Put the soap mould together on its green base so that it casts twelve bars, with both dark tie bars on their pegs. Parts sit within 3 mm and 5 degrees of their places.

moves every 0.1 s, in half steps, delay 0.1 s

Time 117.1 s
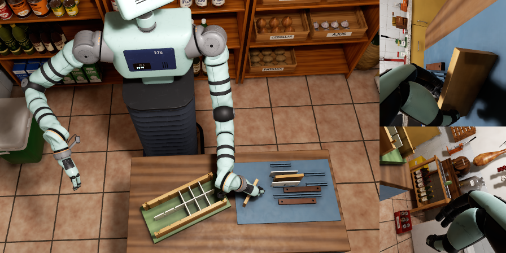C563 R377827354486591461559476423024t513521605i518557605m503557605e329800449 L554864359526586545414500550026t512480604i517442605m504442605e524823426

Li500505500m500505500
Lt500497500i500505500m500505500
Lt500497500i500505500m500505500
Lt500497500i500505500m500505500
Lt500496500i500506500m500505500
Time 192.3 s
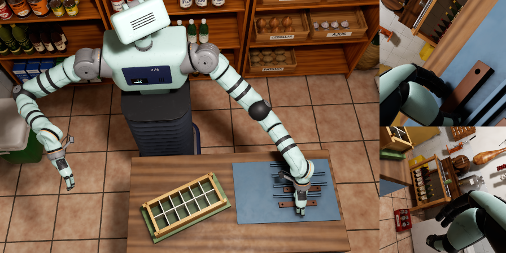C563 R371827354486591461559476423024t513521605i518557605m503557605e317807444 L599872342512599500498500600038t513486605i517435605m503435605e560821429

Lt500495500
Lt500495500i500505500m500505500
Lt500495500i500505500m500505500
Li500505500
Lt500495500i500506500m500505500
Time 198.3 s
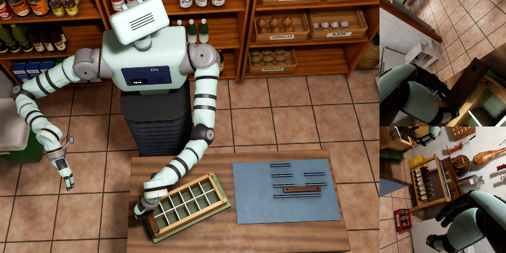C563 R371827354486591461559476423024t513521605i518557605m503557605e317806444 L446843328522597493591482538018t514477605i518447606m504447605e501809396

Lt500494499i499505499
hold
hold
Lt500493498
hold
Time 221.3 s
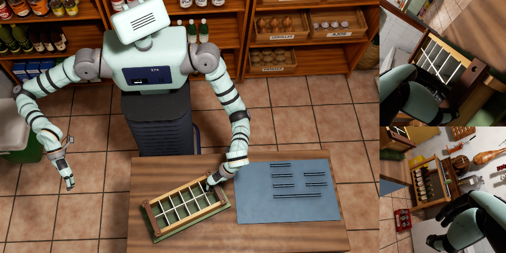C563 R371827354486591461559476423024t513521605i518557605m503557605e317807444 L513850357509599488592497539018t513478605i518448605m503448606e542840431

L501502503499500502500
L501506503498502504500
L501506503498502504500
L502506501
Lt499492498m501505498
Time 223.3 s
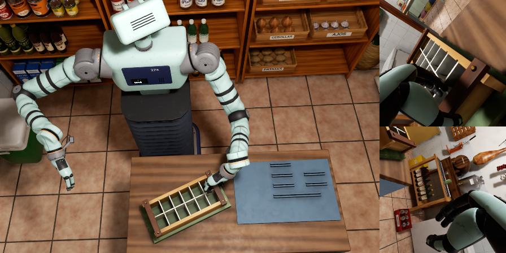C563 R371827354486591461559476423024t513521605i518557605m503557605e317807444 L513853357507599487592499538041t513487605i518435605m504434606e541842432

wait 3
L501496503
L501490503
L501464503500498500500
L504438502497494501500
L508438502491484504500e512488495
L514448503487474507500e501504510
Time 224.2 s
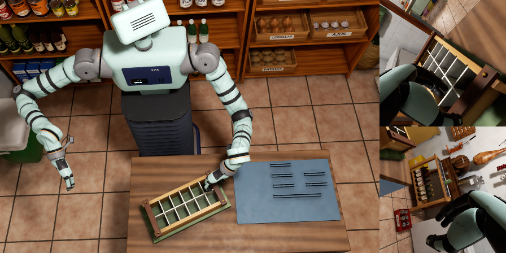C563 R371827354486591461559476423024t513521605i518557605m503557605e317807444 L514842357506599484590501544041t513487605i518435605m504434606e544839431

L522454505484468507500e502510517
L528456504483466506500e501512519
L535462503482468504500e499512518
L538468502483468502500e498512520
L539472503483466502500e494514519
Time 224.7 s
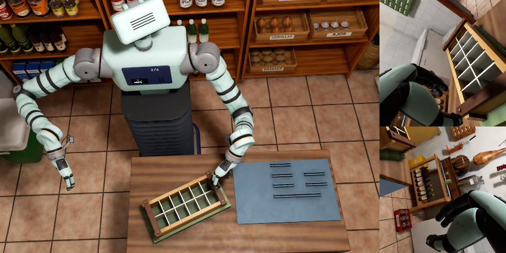C563 R371827354486591461559476423024t513521605i518557605m503557605e317807444 L522831357509595471572514568041t513487605i518434605m504434606e545841436

L541474504482468499500e492516518
L541478504482470499500e491516516
L536482501485472499500e489514512
L521488503492484498500e492508507
hold
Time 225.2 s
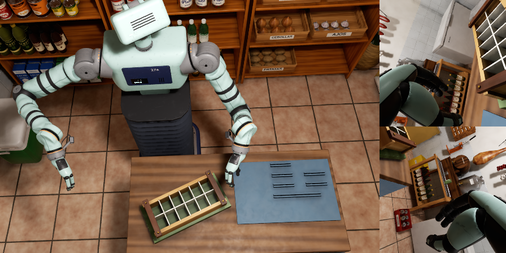C563 R371826354486591461559476423024t513521605i518557605m503557605e317807444 L531826357517591462553524581041t513487605i518434605m504434606e543845440

hold
L502498501500500500500
hold
hold
hold
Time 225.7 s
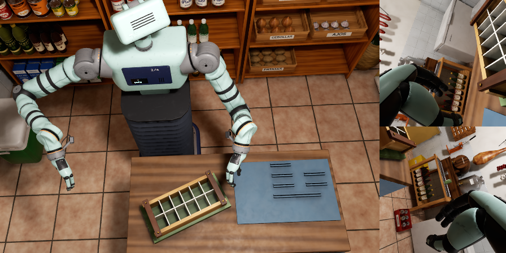C563 R371827354486591461559476423024t513521605i518557605m503557605e317807444 L532827357518591462553524581041t513487605i518434605m504434606e543845440

hold
hold
hold
hold
hold
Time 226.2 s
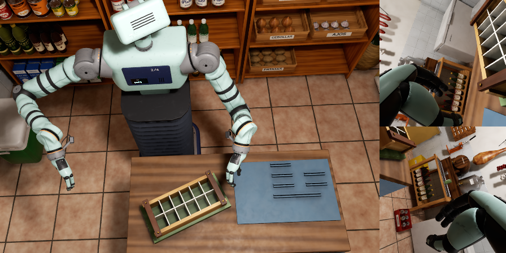C563 R371827354486591461559476423024t513521605i518557605m503557605e317807444 L532827357518591462553524581041t513487605i518434605m504434606e543845440

done
